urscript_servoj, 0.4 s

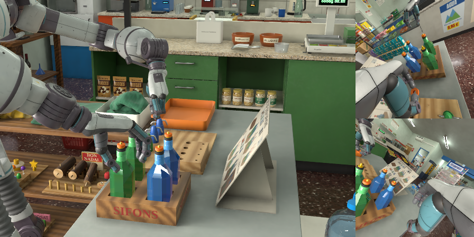R joints 41 105 -64 129 2 -9 83, 480 -446 255, 30 10 -95, 89 32 32, 49, tips 22 23 153, 30 93 154, 6 93 154. L joints 73 46 -75 113 78 -63 -14, 562 50 210, -2 10 -99, -22 97 10, 7, tips 24 -37 134, 26 -75 136, 9 -55 79. Torso joints 554. Camera 538 -1571 743, 6 95 -32, 100 -6 1
servoj([0.7192, 1.8314, -1.1136, 2.2507, 0.0435, -0.1649, 1.4484]) # right
rq_move(149) # right
set_thumb([0.022, 0.023, 0.153]) # right
set_index([0.030, 0.093, 0.154]) # right
set_middle([0.006, 0.093, 0.154]) # right
servoj([1.2788, 0.7955, -1.3047, 1.9739, 1.3661, -1.0931, -0.2485]) # left
rq_move(239) # left
set_thumb([0.024, -0.037, 0.134]) # left
set_index([0.026, -0.075, 0.136]) # left
set_middle([0.009, -0.055, 0.079]) # left
set_torso([0.554])

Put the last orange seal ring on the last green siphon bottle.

servoj([0.7242, 1.8325, -1.1167, 2.2510, 0.0415, -0.1632, 1.4506]) # right
servoj([1.3363, 0.6440, -1.3020, 2.0396, 1.2962, -1.1845, -0.0191]) # left
rq_move(255) # left
set_thumb([0.024, -0.044, 0.131]) # left
set_index([0.028, -0.068, 0.133]) # left
